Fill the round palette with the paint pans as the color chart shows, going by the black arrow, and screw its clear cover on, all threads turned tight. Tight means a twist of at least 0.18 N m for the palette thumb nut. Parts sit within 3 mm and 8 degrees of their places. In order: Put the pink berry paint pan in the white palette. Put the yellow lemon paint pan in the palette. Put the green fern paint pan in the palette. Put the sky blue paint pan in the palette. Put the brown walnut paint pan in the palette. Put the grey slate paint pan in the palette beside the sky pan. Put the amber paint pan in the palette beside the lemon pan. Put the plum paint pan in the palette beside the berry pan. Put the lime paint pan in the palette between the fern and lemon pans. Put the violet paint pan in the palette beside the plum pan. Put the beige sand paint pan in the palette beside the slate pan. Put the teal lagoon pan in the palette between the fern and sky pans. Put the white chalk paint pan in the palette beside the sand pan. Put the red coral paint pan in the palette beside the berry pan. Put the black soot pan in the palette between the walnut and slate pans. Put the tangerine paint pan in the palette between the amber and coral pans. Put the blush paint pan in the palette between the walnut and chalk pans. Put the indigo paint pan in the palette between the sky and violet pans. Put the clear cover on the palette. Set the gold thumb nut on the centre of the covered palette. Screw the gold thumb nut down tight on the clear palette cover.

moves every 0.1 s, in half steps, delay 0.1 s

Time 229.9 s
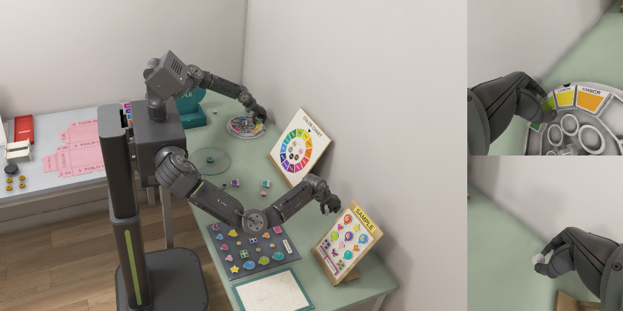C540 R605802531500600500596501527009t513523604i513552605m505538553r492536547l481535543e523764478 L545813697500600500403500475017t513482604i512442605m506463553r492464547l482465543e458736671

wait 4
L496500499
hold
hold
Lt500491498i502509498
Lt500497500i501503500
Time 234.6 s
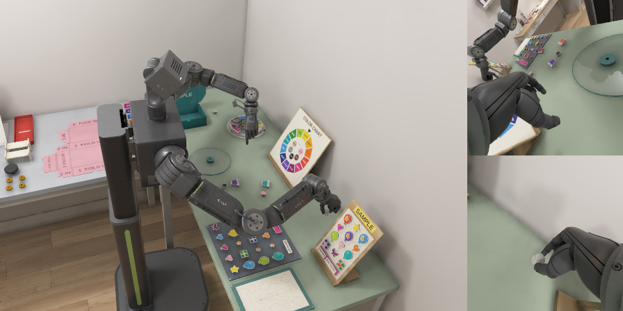C540 R605802531500600500596501527009t514523604i513552605m505538553r492536547l481535543e523764478 L525792632499600501505499600034t513493604i513429605m506464562r492466555l482467550e459732671

Re501500504 L469494394498584500500e583462454
L467496393500584500500e589450443
L468500395500584502500e594442430
L468508397500584502500e594454421
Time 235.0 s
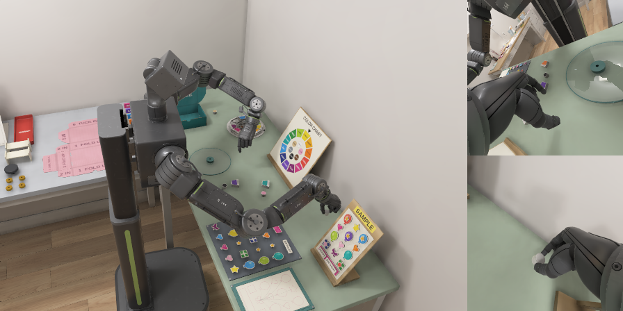C540 R605802531500600500596501527009t514523604i513552605m505538553r492536547l481535543e523764478 L521792615500600500551500586034t513493604i513429605m506464562r492466555l482467550e472727665

L472516398500582502500e592462411
L472526400500582500500e590478402
Rt500511497 L473538403500582500500e585492395
L476548407498578500500e578500389
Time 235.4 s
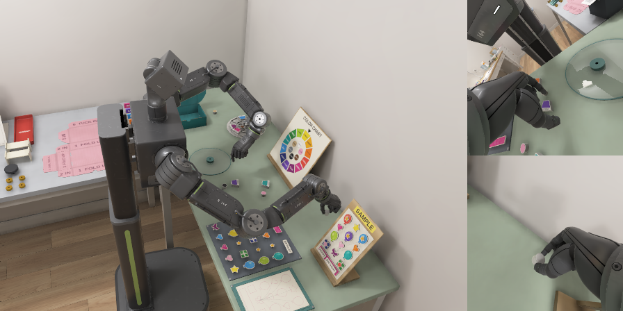C540 R605802531500600500596501527009t514523604i513552605m505538553r492536547l481535543e523764478 L516794598499600500584500554034t513493604i513429605m506464562r492466555l482467550e487720651

L480556418498570500500e566516395
L486560440498552500500e548526418
L489558463500532500500
L493542482500516500500
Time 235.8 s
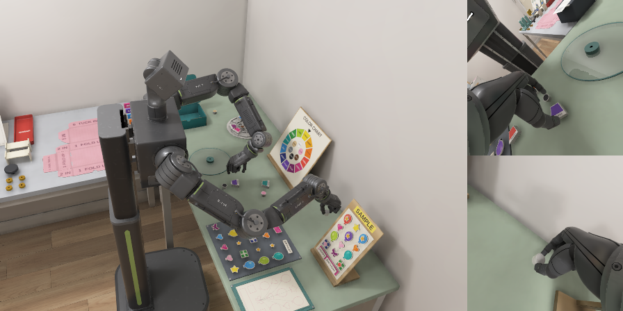C540 R605802530500600500596501527009t513523604i513552605m505538553r492536547l481535543e523764478 L513803584499600500599501516034t513493604i513429605m506464562r492466555l482467550e498721634

hold
hold
hold
hold
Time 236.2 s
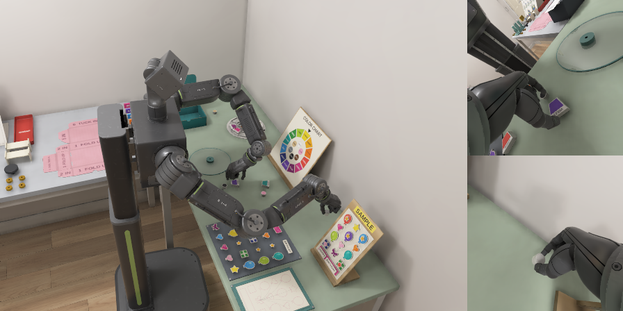C540 R605802531500600500596501527009t513523604i513552605m505538553r492536547l481535543e523764478 L513808582499600501600501509034t513493604i513429605m506464562r492466555l482467550e500724630

hold
hold
hold
L497498504
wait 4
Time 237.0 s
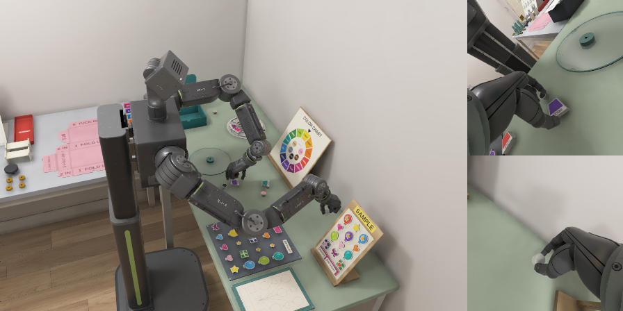C540 R605802531500600500596501527009t513523604i513552605m505538553r492536547l481535543e523764478 L513808582499600500600501509034t513493604i513429605m506464562r492466555l482467550e500724631

L500512502498500498500t499495500i500505500
L502524502
L502532502t500495500i500505500
L500530500t500496500i500505500
L498524500t500496500i500505500
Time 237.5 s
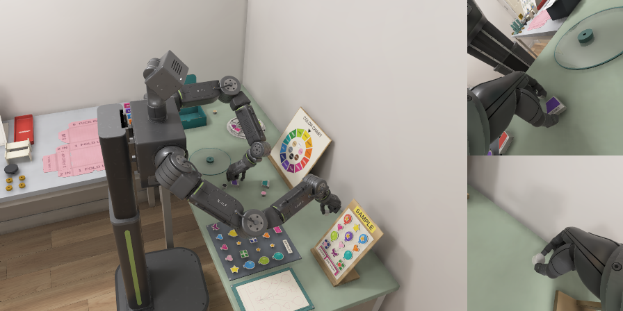C540 R605802531500600500596501527009t513523604i513552605m505538553r492536547l481535543e523764478 L513811583500600500600500509027t512489604i513433605m506464562r492466555l482467550e500726631

L498514500t500496500i500505500
L498508502t500496500i500505500
Lt500496500i500505500
Lt500496500i500506500
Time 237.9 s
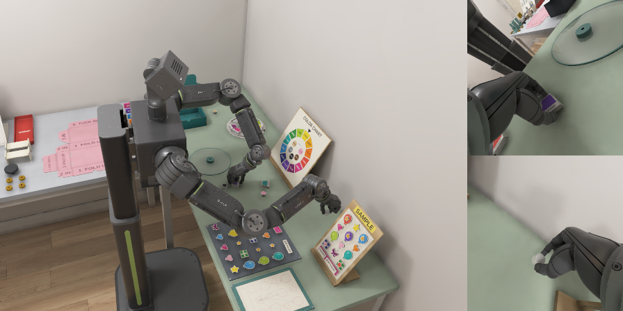C540 R605802531500600500596501527009t513523604i513552605m505538553r492536547l481535543e523764478 L513814582500600500600500509020t513484604i513439605m506464562r492466555l482467550e501729630

Lt500501500i500501500
Lt501496500i501505499
Lt501491498i502510497m500500498r500500498l501500498
Lt501487498i502512497m500500497
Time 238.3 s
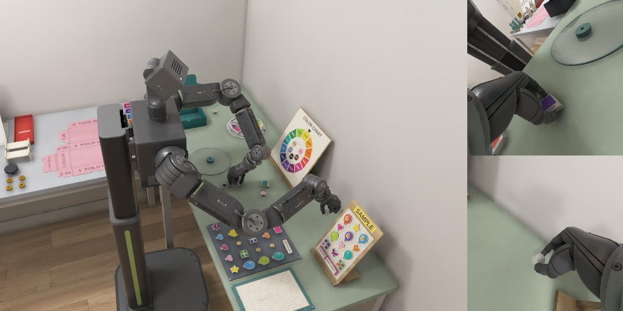C540 R605802531500600500596501527009t513523604i513552605m505538553r492536547l481535543e523764478 L513814583500600500600500509018t513483605i513442606m506464562r492466555l482467550e501729630

Lt501488497i501511497r500500497
L498488502t501487497i501512497m500500497l501500498
Re501500504 L498470502500498500500m500500497r500500498e499478504
L498452512500486500500r500500498l500500498
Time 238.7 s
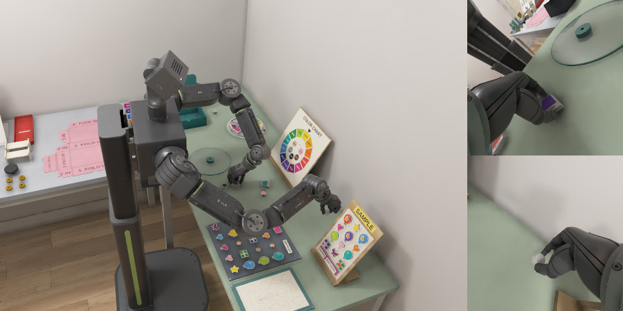C540 R605802531500600500596501527009t513523604i513552605m505538553r492536547l481535543e523764478 L513814583500600500600500509016t513482604i513443605m506464558r492466552l483467548e501729630

L496442528500468500500m500500497r500500498l500500498
L495440552500446500500
L496442577500430500500m500500498r500500498l500500498e439460596
L496448597500420500500e421462608
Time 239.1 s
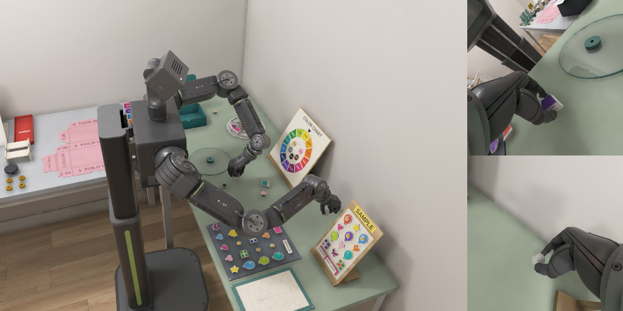C540 R605802530499600500596501527009t513523604i513552605m505538553r492536547l481535543e523764478 L513805588500600500596500528016t513482604i513442605m506464555r492466550l482467545e497723637

L499456612500416500500m500499498r500499498l500499498e408468608
L502464621498418500500e396490607
L502472629498418502500e387506601
L501476633500420502500
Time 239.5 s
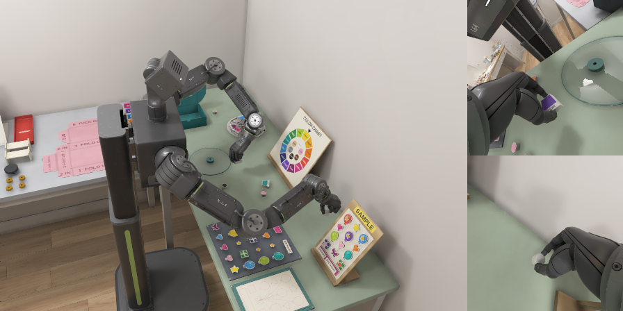C540 R605802531500600500596501527009t513523604i513552605m505538553r492536547l481535543e523765478 L514798606501600500573500568017t513482604i513442605m506463553r492466548l482466543e483717655

L501482635500420502500r499499499l500499500
L501484633502420500500e391524563
L498488628502418500500
L495490624502416500500e391530545
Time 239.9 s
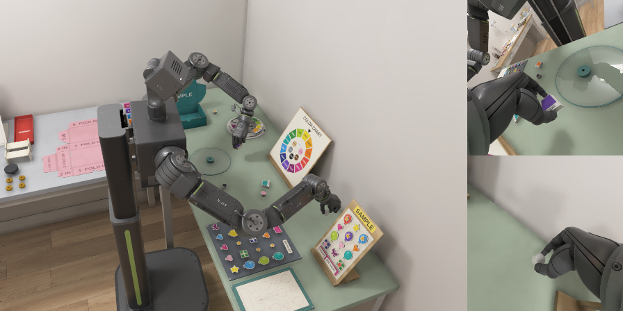C540 R605802531500600500596501527009t513523604i513552605m505538553r492536547l481535543e523765478 L514795627500600499535500594017t513482604i513442605m506463553r491465548l482465543e464720669

L490494618500414500500
L488496616500414500500
L489498614500412500500
L488500616500414500500
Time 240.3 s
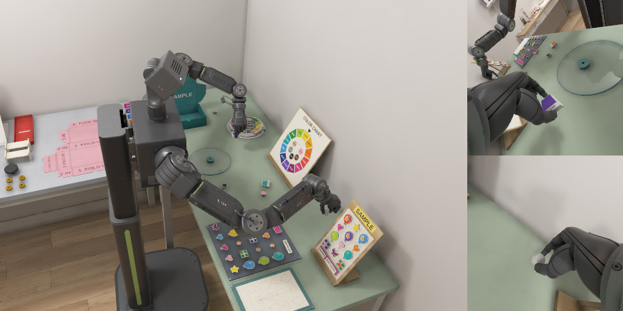C540 R605802531500600500596501527009t513523604i513552605m505538553r492536547l481535543e523765478 L513794647500600499487501599017t513482604i513442605m506463553r491465548l482465543e446724675

L490504620502414500500
L491510625502416500500
L492514629502418500500
L492520629502420498500
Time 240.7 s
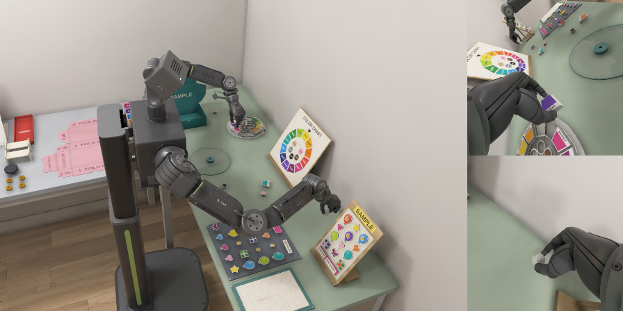C540 R605802531500600500596501527009t513523604i513552605m505538553r492536547l481535543e523765479 L511795667500600499442500582017t513482604i513442605m506463553r491465548l482465543e432727677

L494526627502420498500
L494534617502420498500
L495546603500422500500
L496554579502434500500
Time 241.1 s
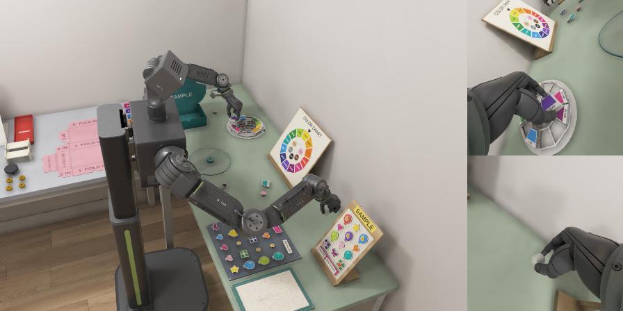C540 R605802531500600500596500527009t513523604i513552605m505538553r492536547l481535543e523765479 L511800688500600500412500548017t513482604i513442605m506463553r491465548l482465543e427729677

L498562549502454500500
L499554524502474498500
L501536506
hold
